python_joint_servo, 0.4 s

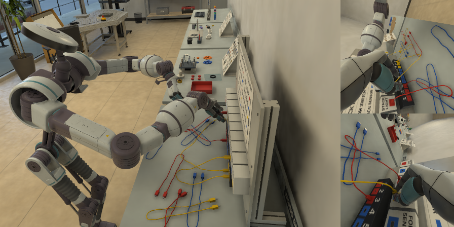R joints 96 22 -73 82 64 -44 -39, 895 117 1038, 63 2 -77, 4 100 6, 0, tips 21 44 153, 24 73 155, 9 56 79. L joints 76 65 -50 122 81 -47 -53, 684 196 1078, 64 -5 -77, 0 100 -6, 9, tips 21 -37 153, 23 -78 155, 9 -54 93. Torso joints 481. Base. Camera 837 -1181 1830, -15 85 -50, 99 14 -6
right.servo_j([1.678, 0.377, -1.279, 1.436, 1.114, -0.768, -0.687])
right.gripper.move(0.000)
right.move_thumb(0.021, 0.044, 0.153)
right.move_index(0.024, 0.073, 0.155)
right.move_middle(0.009, 0.056, 0.079)
left.servo_j([1.320, 1.133, -0.875, 2.121, 1.419, -0.825, -0.923])
left.gripper.move(0.009)
left.move_thumb(0.021, -0.037, 0.153)
left.move_index(0.023, -0.078, 0.155)
left.move_middle(0.009, -0.054, 0.093)
torso.move(0.481)
base.move(0.000, 0.000, 0.000)

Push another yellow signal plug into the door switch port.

right.servo_j([1.680, 0.358, -1.276, 1.383, 1.144, -0.757, -0.734])
right.move_thumb(0.024, 0.065, 0.146)
right.move_index(0.028, 0.052, 0.147)
right.move_middle(0.009, 0.055, 0.079)
left.servo_j([1.320, 1.131, -0.876, 2.116, 1.421, -0.825, -0.926])
left.gripper.move(0.008)
left.move_thumb(0.021, -0.038, 0.153)
left.move_index(0.024, -0.078, 0.154)
